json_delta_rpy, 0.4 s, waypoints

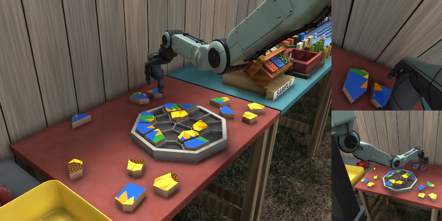R 781 -312 55, 0 0 -100, 93 -37 0, 58, tips 19 3 149, 20 109 150, 8 53 89, -13 48 80. Base. Camera -37 667 606, 54 -70 -47, -79 -61 0

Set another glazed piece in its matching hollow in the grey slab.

{"arm": {"position": {"x": -1.3, "y": -0.4, "z": -8.3}, "rotation": {"roll": -0.1, "pitch": -0.1, "yaw": -0.5}, "grip": 0.45, "thumb": {"thumb_x": 0.0, "thumb_y": 5.0, "thumb_z": 0.0}, "index": {"index_x": 0.0, "index_y": -5.8, "index_z": 0.0}, "middle": {"middle_x": 0.0, "middle_y": 0.0, "middle_z": -0.5}, "ring": {"ring_x": 0.0, "ring_y": 0.2, "ring_z": 0.1}}, "base": {"forward": -0.1, "left": 0.0, "turn_left": 0.0}}
